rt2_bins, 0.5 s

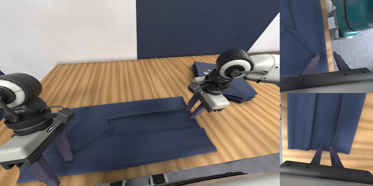R 361 -282 30, 8 0 -100, 100 0 8, 30. L 221 221 41, -39 1 -92, -92 0 39, 60. Base. Head -8 45. Camera 150 -11 408, 70 -10 -71, -14 -99 0

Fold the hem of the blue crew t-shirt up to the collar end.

0 124 129 147 128 140 128 195 120 126 149 129 129 128 135 128 128 128 128 128
